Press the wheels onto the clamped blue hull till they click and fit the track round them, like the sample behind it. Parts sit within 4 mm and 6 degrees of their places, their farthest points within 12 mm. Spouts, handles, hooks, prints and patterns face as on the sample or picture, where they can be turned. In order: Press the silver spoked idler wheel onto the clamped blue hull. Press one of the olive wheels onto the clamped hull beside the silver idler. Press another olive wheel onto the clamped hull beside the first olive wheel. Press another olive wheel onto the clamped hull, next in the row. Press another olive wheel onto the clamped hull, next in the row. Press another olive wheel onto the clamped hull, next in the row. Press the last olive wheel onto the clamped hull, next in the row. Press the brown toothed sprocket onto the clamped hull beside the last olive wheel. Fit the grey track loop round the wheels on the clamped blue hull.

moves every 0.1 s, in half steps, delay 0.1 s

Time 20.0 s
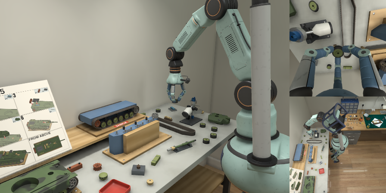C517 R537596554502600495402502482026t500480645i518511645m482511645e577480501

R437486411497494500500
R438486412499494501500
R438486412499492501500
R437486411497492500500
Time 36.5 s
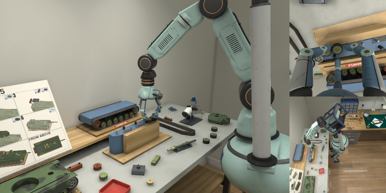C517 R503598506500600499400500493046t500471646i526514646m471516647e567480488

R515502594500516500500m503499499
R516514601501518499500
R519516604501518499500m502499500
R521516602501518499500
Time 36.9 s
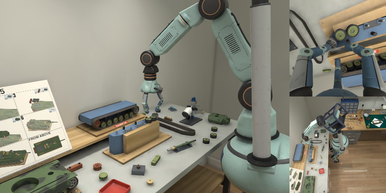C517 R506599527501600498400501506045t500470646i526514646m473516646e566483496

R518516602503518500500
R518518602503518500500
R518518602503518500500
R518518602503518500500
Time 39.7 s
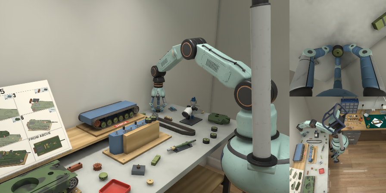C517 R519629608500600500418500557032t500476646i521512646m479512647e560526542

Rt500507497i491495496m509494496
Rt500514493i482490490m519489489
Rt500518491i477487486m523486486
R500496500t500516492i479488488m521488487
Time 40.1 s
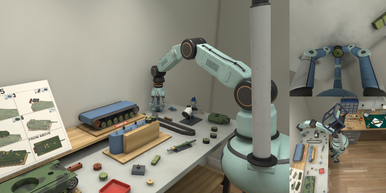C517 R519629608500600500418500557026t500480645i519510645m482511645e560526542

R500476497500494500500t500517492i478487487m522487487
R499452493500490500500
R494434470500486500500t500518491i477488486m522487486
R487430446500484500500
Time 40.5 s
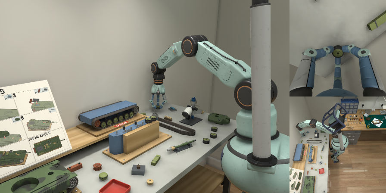C517 R519621607500600500415500553025t500480645i519510645m483511645e560523540

R482444423499482499500i477488487m522487487
R481460408499482499500
R478470402499484499500
R479472401499486499500
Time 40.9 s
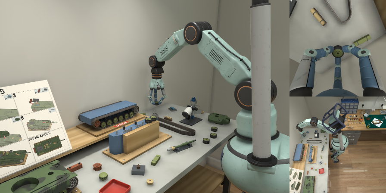C517 R515609586500600501408500540025t500480645i519510645m483511645e561504526

R478472402497486500500
R478472402499486501500
R478472402499486499500
R478472402499486499500
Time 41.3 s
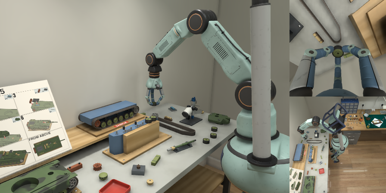C517 R511604567500600501405500531025t500480645i519510645m483511645e561496516

R478472402497486500500
R479472403497486500500
R478472402499486499500
R476472403500486500500
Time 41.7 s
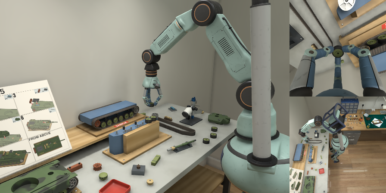C517 R506598546500600500402500521025t500480645i519510645m483511645e564487503

R478472402499486501500
R479472403497486500500
R478472402499486499500
R476472403499486499500
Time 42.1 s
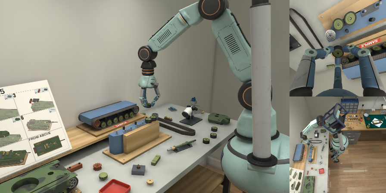C517 R502592524500600501401500510025t500480645i519510645m483511645e567482493

R478472402497486500500
R479476406497486500500
R482494423499486501500
R487514446499488501500m521486487
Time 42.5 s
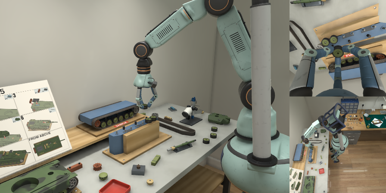C517 R497587501500600501400500498025t500480645i519510645m483511645e569479484

R493516473499492499500
R497510491499496499500
R500506500
R501504501
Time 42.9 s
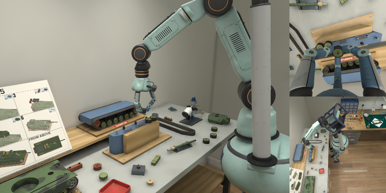C517 R496589497501600500400501494025t500480645i518510645m482510645e567480483

hold
hold
hold
R500518500
R500536500
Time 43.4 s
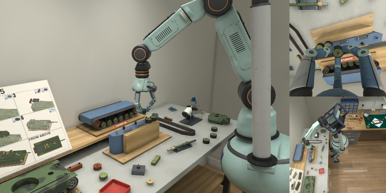C517 R496591497501600500400501494025t500480645i518510645m482510645e567480484

R499542501
R499536501499498499500
R500528500
R500522500500500500500
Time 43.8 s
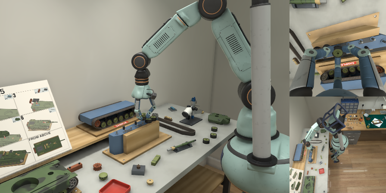C517 R496598498502600499400502493025t500480645i518510645m482510645e563482484

R501520499
R500516500
R500510500
hold
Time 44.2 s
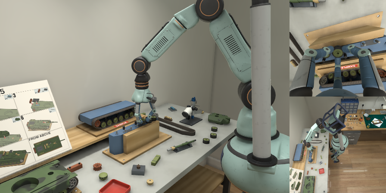C517 R496602498502600499400502494025t500480645i518510645m482510645e561484485

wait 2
R500502500t500527484i467482476m532481476
R500504500t500533478i461479467m538477467
R500506500t500533477i461478466m538477466
R500508500m539477466
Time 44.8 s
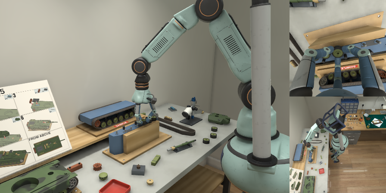C517 R496603498502600499400502494024t500481645i518510645m482510645e560484485

R500516500t500532478
R500522500
R500532500
R500540500
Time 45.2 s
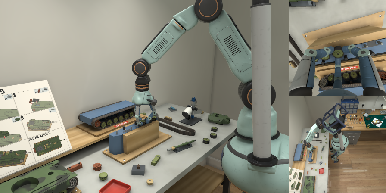C517 R496604498501600500400501494024t500481644i518510644m483511645e559484485

R500540500
hold
R500526500
R500512500
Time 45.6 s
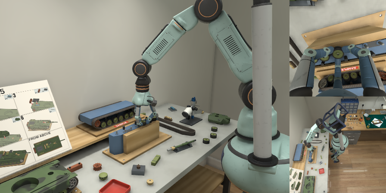C517 R496605498501600500400501494024t500481644i518510644m483510644e559485485

R500504500
R500498500
R500498500
hold
hold
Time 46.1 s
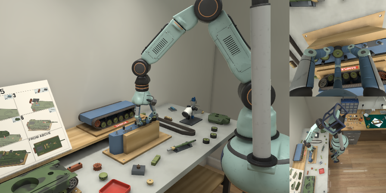C517 R496604498501600500400501494025t500480644i519510645m482511645e559484485

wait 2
R500500500t500518491i477487486m523487486
R500502500t500499500i499500500m501500500
Rt500498500i501501500m499501500
Rt500496500i503502500m497502500
R500502500
R500500500m498501500
R500498500i501501500m498501500
R500494500t500497501i503502501m496502501
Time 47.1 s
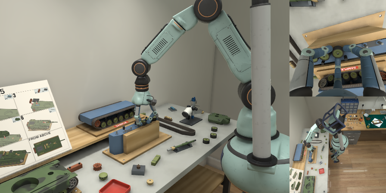C517 R496604498502600499400502494033t500476645i521512645m479512645e559484485

R500478500t500496501i503502501m496502501
R500458500t500496502i503502502
R500446500t500497501i502502501m498501501
R500446500t500498501m498501501
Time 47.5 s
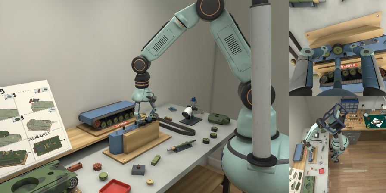C517 R496598498501600500400501494040t500472646i525514646m476514646e564482484

R500462500i501501500
R500482500
R500494500
hold
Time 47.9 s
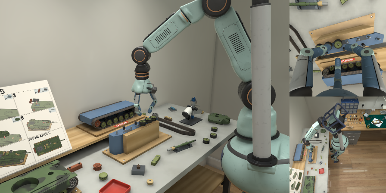C517 R496591498501600499400501494043t500471647i526515646m474515647e566480484

hold
R500500500
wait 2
B499501500
B496506500
B493513500
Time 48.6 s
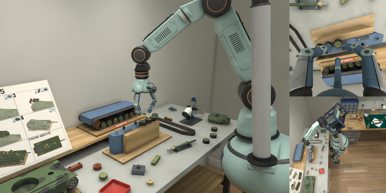C517 R496591497502600499400501494043t500471647i526515646m474515647e566480482

B490519500
B487525500
B484529500
B482532500
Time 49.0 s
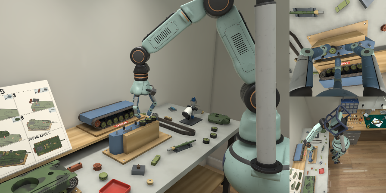C517 R495591485502600499400501494043t500471647i526515646m474515647e565480471

B482533500
B482534500
B482533500
B483531500
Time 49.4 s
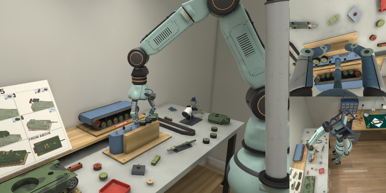C517 R493591468502600500400502494043t500471647i526515646m474515647e564480454

B485527500
B488522500
B491517500
B494510500
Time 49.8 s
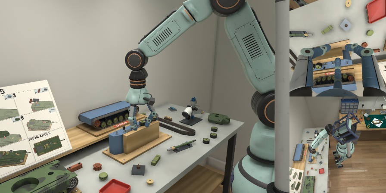C517 R493591457502600500400502494043t500471647i526515646m474515647e563480445

R500500503 B498504500
hold
hold
hold
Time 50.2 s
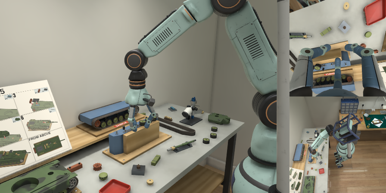C517 R492591456502600499400501494043t500471647i526515646m474515647e563480442

hold
R520504515500498500500
R540510533
R560514548500496500500
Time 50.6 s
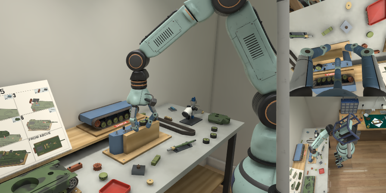C517 R495591458501600499400501493043t500471647i526515646m474515647e564480442

R574518557500494500500
R582520562500494500500
R584520564500494500500
R581520564501494499500
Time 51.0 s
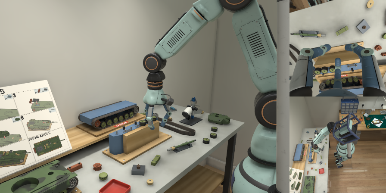C517 R511596471501600499401501489043t500471647i526515646m474515647e571477444

R579520562501494499500
R581520564503494500500
R579520562503496500500
R581520564500496500500
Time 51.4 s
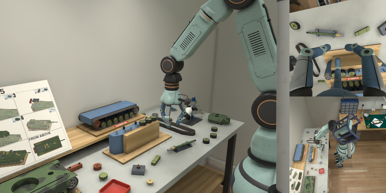C517 R531601487500600500401500484043t500471647i526515646m474515647e577476448

R581520564500494500500
R581520564501494499500
R581520564501494499500
R581520564501494499500
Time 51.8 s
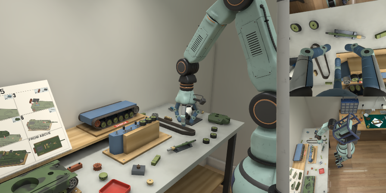C517 R549605501500600499402500480043t500471647i526515646m474515647e580476454

R581520564501494499500
R581520564501494499500
R581520567501494499500
R581522567501494499500
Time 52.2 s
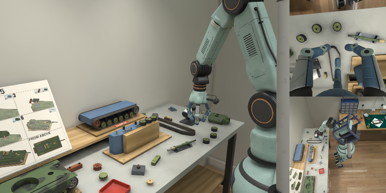C517 R567609515500600499403499475043t500471647i526515646m474515647e583479463

R579522565501494499500
R579520565501496499500
R578522564501496499500
R567526555501494499500
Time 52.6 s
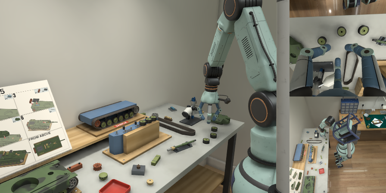C517 R584614530500600499404500472043t500471647i526515646m474515647e588484475

R549528542501494499500
R526522522
R507514507
R500506500
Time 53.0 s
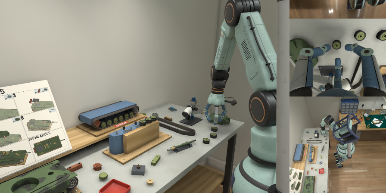C517 R591619535500600500405500469043t500471647i526515646m474515647e590488482

hold
R500502500
hold
hold
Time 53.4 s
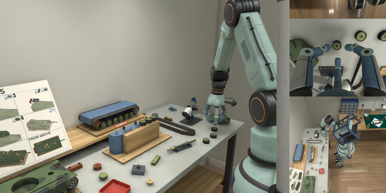C517 R591619535500600500405500469043t500471647i526515646m474515647e590488482

hold
R500520500
R500540503t500505500i496498500m504497500
R501546504500498500500
R501536504t500505500i496498500m504497500
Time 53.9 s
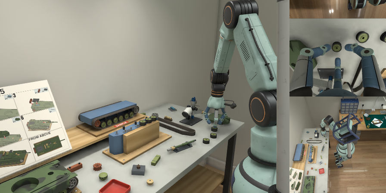C517 R591624536500600500405500469042t500471647i525515646m475515647e590490485

R501520501t500505500i496498500m505498500
Ri496498500m504498500
Rt500503499i497498499m504498499
Rt500510496i487492494m513492494
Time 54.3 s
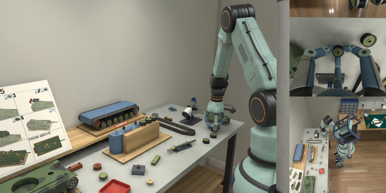C517 R591629536500600500405500468030t500478647i520512646m480512647e590493488

Rt500516492i480488489m521488488
Rm519489489
R500496500t500514494i483490491m517490491
R499474499500502500500t500513494i483491491
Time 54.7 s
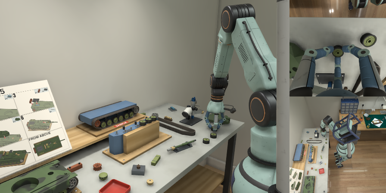C517 R591629536500600500405500468025t500480645i519511646m482510646e590493488

R496446499500504500500
R480424491500504500500
R461416482499504501500
R435428473499506501500
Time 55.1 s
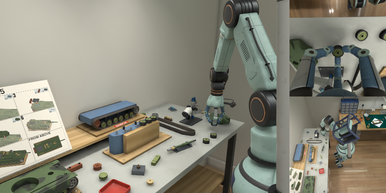C517 R589618535500600500404500471025t500480646i518511646m482510646e590487481

R417450466500508500500
R405466461499508499500
R400476460499508501500
R399480458499506501500
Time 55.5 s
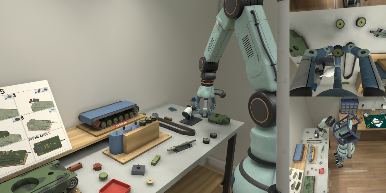C517 R572606528501600500403501476025t500480646i518511646m482510646e585481468

R399482458499506501500
R399482458499506501500
R399480458499506501500
R402480458499506501500
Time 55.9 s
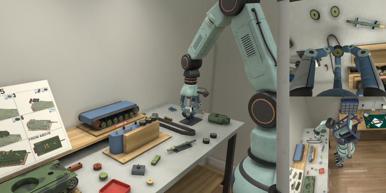C517 R547601517501600500402501481025t500480646i518511646m482510646e578479460

R400482460499506501500
R399482458499506501500
R398482460499506501500
R399480458499506501500
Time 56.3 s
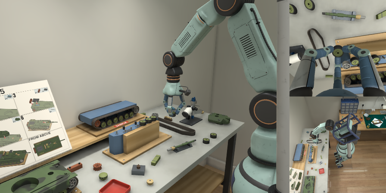C517 R526596507501600500401501486025t500480646i518511646m482510646e571480457

R399480458499506501500
R398482457500506503500
R400482460501504501500
R413484464500504500500
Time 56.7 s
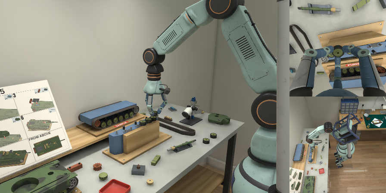C517 R506592499500600500400500490025t500480646i518511646m482510646e565483456

R427486470499504501500
R455492482
R483498494
R496498499
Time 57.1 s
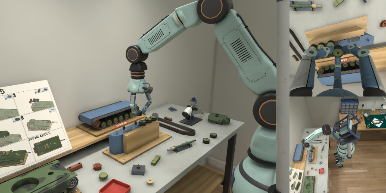C517 R491590492501600500400501492025t500480646i518511646m482510646e558486455

R497498500
hold
hold
hold
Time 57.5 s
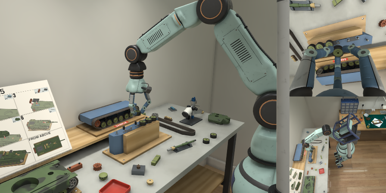C517 R490589492500600499400500492025t500480646i518511646m482510646e558487455

R500504497500502500500
R500506497
R500506497
hold
hold
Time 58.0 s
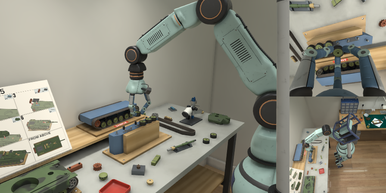C517 R490590491500600499400500493025t500480646i518511646m482510646e557487455

hold
hold
R501524499
R501544499i484490491m516491491
R500542500
